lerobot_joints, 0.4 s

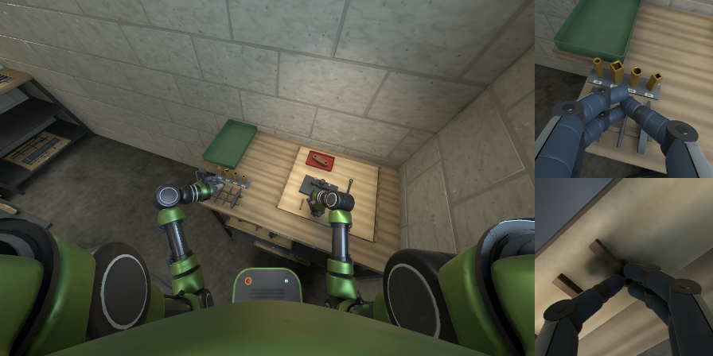R joints 7 -14 117 26 -72 139, 426 -220 41, 0 0 -100, -84 -54 0, 2, tips 0 -9 145, 12 9 147, -12 11 147. L joints 20 -12 127 58 -94 57, 499 220 189, 74 -14 -66, -18 -98 0, 0, tips 0 5 145, 12 -4 146, -12 -4 146. Torso joints 717. Base. Head 0 58. Camera 100 0 848, 53 0 -85, 0 -100 0
{"right_j1.pos": 7.3, "right_j2.pos": -14.0, "right_j3.pos": 116.7, "right_j4.pos": 25.5, "right_j5.pos": -71.7, "right_j6.pos": 138.9, "right_grip.pos": 1, "right_thumb_x.pos": 0.0, "right_thumb_y.pos": -8.8, "right_thumb_z.pos": 144.9, "right_index_x.pos": 11.5, "right_index_y.pos": 8.7, "right_index_z.pos": 146.7, "right_middle_x.pos": -11.5, "right_middle_y.pos": 10.9, "right_middle_z.pos": 147.3, "left_j1.pos": 20.4, "left_j2.pos": -12.1, "left_j3.pos": 127.5, "left_j4.pos": 58.1, "left_j5.pos": -94.1, "left_j6.pos": 56.8, "left_grip.pos": 0, "left_thumb_x.pos": 0.0, "left_thumb_y.pos": 4.5, "left_thumb_z.pos": 144.9, "left_index_x.pos": 11.5, "left_index_y.pos": -4.0, "left_index_z.pos": 146.4, "left_middle_x.pos": -11.5, "left_middle_y.pos": -3.7, "left_middle_z.pos": 145.7, "t1.pos": 716.8, "forward.pos": 0.0, "left.pos": 0.0, "turn_left.pos": 0.0, "pan.pos": 0.0, "tilt.pos": 57.9}

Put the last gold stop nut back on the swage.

{"right_j1.pos": 8.5, "right_j2.pos": -11.1, "right_j3.pos": 120.6, "right_j4.pos": 25.0, "right_j5.pos": -78.0, "right_j6.pos": 141.5, "right_grip.pos": 0, "right_thumb_x.pos": 0.0, "right_thumb_y.pos": -3.3, "right_thumb_z.pos": 142.6, "right_index_x.pos": 11.5, "right_index_y.pos": 3.2, "right_index_z.pos": 144.8, "right_middle_x.pos": -11.5, "right_middle_y.pos": 3.3, "right_middle_z.pos": 144.3, "left_j1.pos": 20.4, "left_j2.pos": -12.1, "left_j3.pos": 127.5, "left_j4.pos": 58.0, "left_j5.pos": -94.1, "left_j6.pos": 56.8, "left_grip.pos": 0, "left_thumb_x.pos": 0.0, "left_thumb_y.pos": 2.2, "left_thumb_z.pos": 143.7, "left_index_x.pos": 11.5, "left_index_y.pos": -3.2, "left_index_z.pos": 145.9, "left_middle_x.pos": -11.5, "left_middle_y.pos": -3.3, "left_middle_z.pos": 146.0, "t1.pos": 716.9, "forward.pos": -0.3, "left.pos": -0.1, "turn_left.pos": 0.0, "pan.pos": 0.0, "tilt.pos": 57.9}
